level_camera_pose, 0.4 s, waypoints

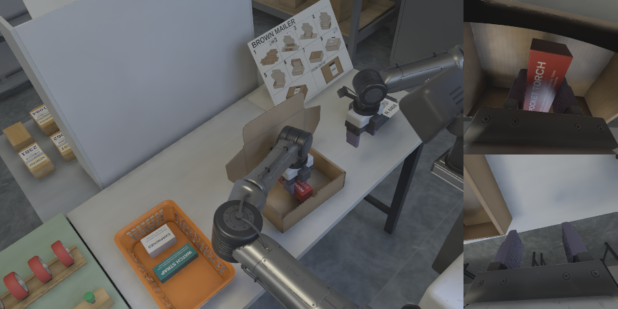R 282 821 818, 0 100 0, 80 0 60, 62. L 79 902 722, 0 100 0, 81 0 59, 40. Base. Camera 1743, -9 72 69, 99 12 0
R570705454500600500580500560062 L520726430500600500581500559040 B500500500

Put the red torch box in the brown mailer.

L520734430500600500581500559050
